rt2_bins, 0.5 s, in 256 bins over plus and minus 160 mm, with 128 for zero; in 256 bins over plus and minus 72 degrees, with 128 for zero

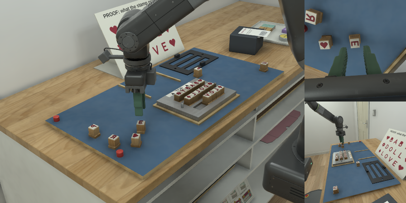R 497 201 88, 0 0 -100, 51 -86 0, 28. Camera -111 864 604, 57 -67 -48, -77 -63 -4

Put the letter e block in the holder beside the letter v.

0 129 128 94 128 128 128 191
